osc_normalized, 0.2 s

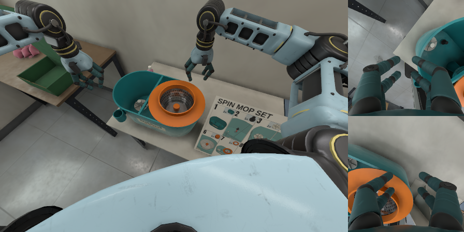R 485 -243 232, 0 0 -100, -21 -98 0, 51, tips 19 -34 131, 19 34 131, -19 34 131, -19 -34 131. L 547 195 251, 0 0 -100, -1 -100 0, 22, tips 19 19 131, 19 -19 131, -19 -19 131, -19 19 131. Base. Camera 115 -20 613, 46 -14 -88, -29 -96 0

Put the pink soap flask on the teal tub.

[-0.007, -0.006, 0.001, 0.000, 0.000, 0.000, 0.08, 0.000, 0.000, 0.000, 0.000, 0.000, 0.000, 0.000, 0.000, 0.000, 0.000, 0.000, 0.000, -0.007, -0.006, 0.004, 0.000, 0.000, 0.000, 0.60, 0.000, 0.000, 0.000, 0.000, 0.000, 0.000, 0.000, 0.000, 0.000, 0.000, 0.000, 0.000, 0.106, 0.010, 0.065]
